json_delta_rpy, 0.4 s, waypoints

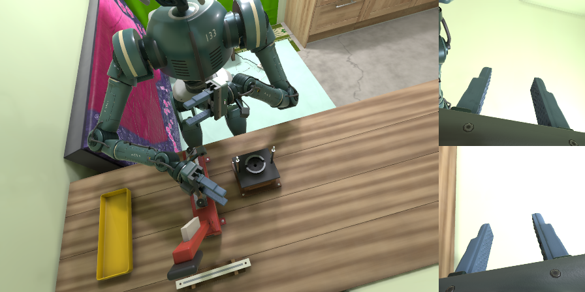R 588 -49 227, 76 64 0, -7 8 99, 50. L 384 -67 358, 45 -87 22, -13 17 98, 50. Base. Camera 782 -27 803, -52 2 -85, 25 96 -13

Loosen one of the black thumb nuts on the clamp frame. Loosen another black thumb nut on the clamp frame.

{"right": {"position": {"x": 12.5, "y": -7.4, "z": -24.0}, "rotation": {"roll": -1.7, "pitch": 27.1, "yaw": -7.4}}, "left": {"position": {"x": -44.3, "y": -50.4, "z": -40.0}, "rotation": {"roll": 36.5, "pitch": -11.7, "yaw": -13.4}}, "base": {"forward": -0.1, "left": 0.1, "turn_left": 0.0}}
